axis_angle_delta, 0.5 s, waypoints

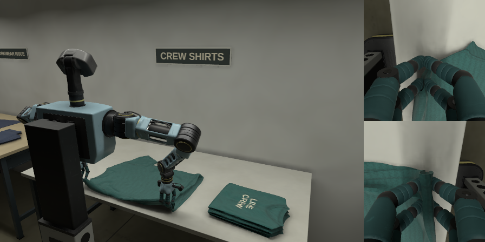R 237 -339 60, 5 1 -100, -100 4 -5, 0, tips 18 -4 131, 19 9 132, -19 8 132, -19 -6 131. L 263 263 60, 6 0 -100, 100 -3 6, 0, tips 19 4 131, 19 -5 133, -19 -6 133, -19 5 132. Base. Camera -794 -880 865, 87 39 -30, 40 -92 -2

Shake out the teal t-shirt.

right position: 1.0 -0.1 2.1; rotation: 0.05 1.00 0.03 1.2; thumb: 0.0 2.8 -1.9; index: 0.0 -4.1 -3.2; middle: 0.0 -4.0 -3.2; ring: 0.0 3.8 -3.0
left position: 1.0 -0.1 2.3; rotation: 0.05 1.00 -0.02 1.2; thumb: 0.0 -2.6 -1.8; index: 0.0 4.1 -3.4; middle: 0.0 4.2 -3.4; ring: 0.0 -4.0 -3.2
base: 0.0 0.0 0.0
